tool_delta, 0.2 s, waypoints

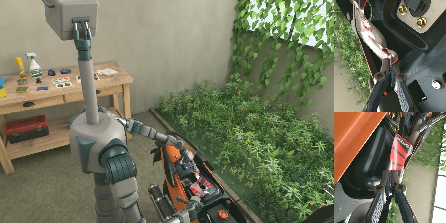R 232 1159 951, 33 41 85, 16 -91 38, 1. L 238 1147 1160, 57 74 -37, -62 67 40, 1. Base. Camera 1332, 2 51 86, 100 -4 0

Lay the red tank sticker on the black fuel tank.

R501496500502500498499 L500504503495500500499 B500499500
